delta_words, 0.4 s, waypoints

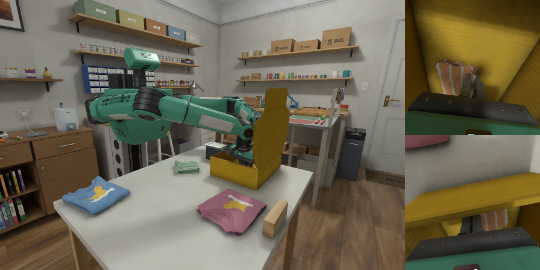R 178 369 780, 5 98 20, -79 -8 61, 3. L 221 370 843, -19 98 -10, 78 9 -62, 9. Base. Camera 401, 0 25 97, 100 0 0

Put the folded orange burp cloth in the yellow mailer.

R right 6 up 1 near 4 tipnear 1 tipright 1 open 25 L right 6 up 1 near 4 tipnear 1 tipright 2 open 19 B500500500
